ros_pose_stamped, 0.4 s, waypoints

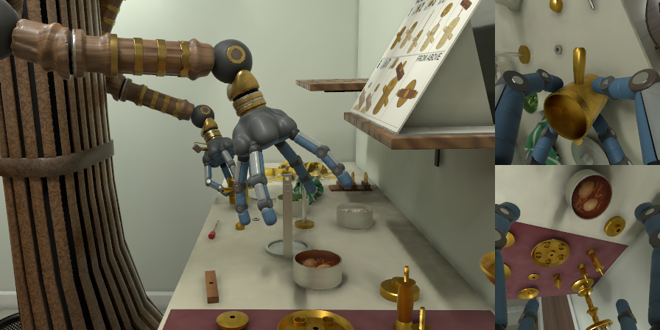R 560 -400 976, 40 -13 -91, 86 -28 42, 195, tips 0 -110 179, 109 0 179, 0 109 179, -109 0 179. L 365 192 852, 47 -44 -77, -86 -40 -31, 61, tips 0 41 177, 41 0 178, -2 -40 177, -42 -1 178. Camera 588 -1238 1209, -13 97 -19, 99 13 -2
right_pose: {position: {x: 0.5595, y: -0.3999, z: 0.9761}, orientation: {x: 0.790, y: 0.574, z: 0.127, w: 0.176}}
right_gripper: {position: 0.1954}
right_thumb: {thumb_x: 0.0000, thumb_y: -0.1096, thumb_z: 0.1789}
right_index: {index_x: 0.1094, index_y: 0.0000, index_z: 0.1790}
right_middle: {middle_x: 0.0000, middle_y: 0.1094, middle_z: 0.1790}
right_ring: {ring_x: -0.1094, ring_y: 0.0000, ring_z: 0.1790}
left_pose: {position: {x: 0.3653, y: 0.1924, z: 0.8521}, orientation: {x: 0.764, y: -0.547, z: 0.340, w: 0.043}}
left_gripper: {position: 0.0607}
left_thumb: {thumb_x: 0.0000, thumb_y: 0.0406, thumb_z: 0.1771}
left_index: {index_x: 0.0411, index_y: 0.0005, index_z: 0.1777}
left_middle: {middle_x: -0.0015, middle_y: -0.0397, middle_z: 0.1770}
left_ring: {ring_x: -0.0425, ring_y: -0.0008, ring_z: 0.1776}

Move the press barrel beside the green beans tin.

right_pose: {position: {x: 0.5593, y: -0.4000, z: 0.9762}, orientation: {x: 0.790, y: 0.574, z: 0.127, w: 0.176}}
left_pose: {position: {x: 0.3642, y: 0.1923, z: 0.8453}, orientation: {x: 0.775, y: -0.568, z: 0.276, w: 0.008}}
left_gripper: {position: 0.0457}
left_thumb: {thumb_x: -0.0010, thumb_y: 0.0187, thumb_z: 0.1671}
left_index: {index_x: 0.0164, index_y: -0.0079, index_z: 0.1672}
left_middle: {middle_x: 0.0115, middle_y: -0.0087, middle_z: 0.1610}
left_ring: {ring_x: -0.0145, ring_y: 0.0072, ring_z: 0.1646}
